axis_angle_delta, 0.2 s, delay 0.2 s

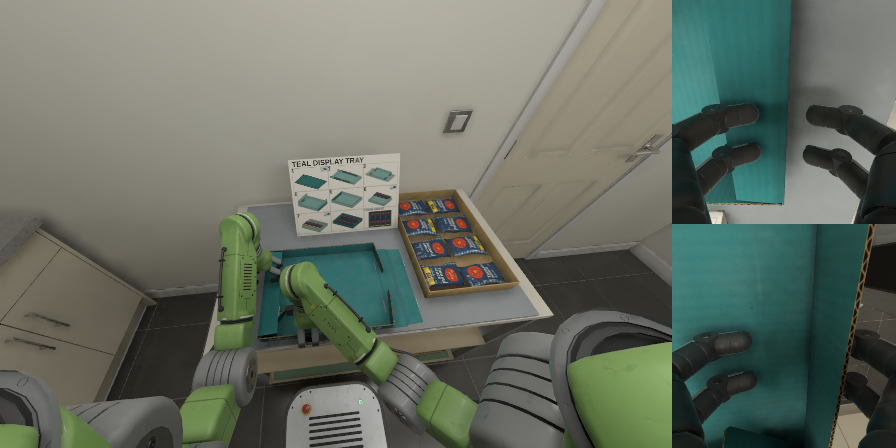R 318 53 12, -13 0 -99, -99 -1 13, 49, tips 18 -31 129, 18 35 131, -18 35 131, -18 -31 129. L 476 195 61, 0 0 -100, -1 100 0, 35, tips 19 24 131, 18 -27 133, -18 -27 133, -18 24 130. Base. Camera 107 -7 742, 65 -6 -76, -9 -100 0

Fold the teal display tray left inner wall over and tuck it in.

right position: 0.0 -0.1 -0.6; rotation: -0.38 0.91 0.16 0.5; gripper: 4.7; thumb: 0.0 -0.3 0.3; index: 0.0 -0.6 -0.1; middle: 0.0 -0.6 -0.1; ring: 0.0 -0.3 0.3
left position: -0.2 -0.1 0.0; rotation: -0.25 -0.05 0.97 0.5; gripper: 3.8; thumb: 0.0 0.0 0.0; index: 0.0 -0.3 0.2; middle: 0.0 -0.2 0.0; ring: 0.0 0.0 0.0
base: 0.0 0.0 0.0
